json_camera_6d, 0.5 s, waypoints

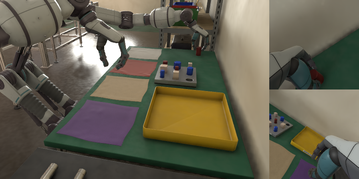R -86 -105 822, 0 88 47, 97 11 -20, 33, tips 21 32 153, 30 84 154, 6 85 155. L 469 -299 1520, 1 89 46, -97 -10 21, 31, tips 21 -27 153, 30 -81 154, 5 -76 155. Base. Camera 1303, 0 -88 -47
{"right": {"position": [-0.086, -0.105, 0.822], "rotation": [0.227, -0.463, 0.857, 0.974, 0.107, -0.201], "gripper": 0.033, "thumb": [0.021, 0.032, 0.153], "index": [0.030, 0.084, 0.154], "middle": [0.006, 0.085, 0.155]}, "left": {"position": [0.469, -0.299, 1.520], "rotation": [-0.233, 0.451, -0.861, -0.972, -0.104, 0.209], "gripper": 0.031, "thumb": [0.021, -0.027, 0.153], "index": [0.030, -0.081, 0.154], "middle": [0.005, -0.076, 0.155]}, "base": [0.000, 0.000, 0.000]}

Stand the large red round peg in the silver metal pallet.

{"right": {"position": [-0.086, -0.105, 0.822], "rotation": [0.227, -0.463, 0.857, 0.974, 0.107, -0.201], "gripper": 0.032, "thumb": [0.021, 0.032, 0.153], "index": [0.030, 0.085, 0.154], "middle": [0.006, 0.085, 0.154]}, "left": {"position": [0.468, -0.305, 1.516], "rotation": [-0.233, 0.451, -0.861, -0.972, -0.104, 0.209], "gripper": 0.014, "thumb": [0.022, -0.036, 0.152], "index": [0.030, -0.076, 0.153], "middle": [0.006, -0.076, 0.153]}, "base": [0.000, 0.000, 0.000]}
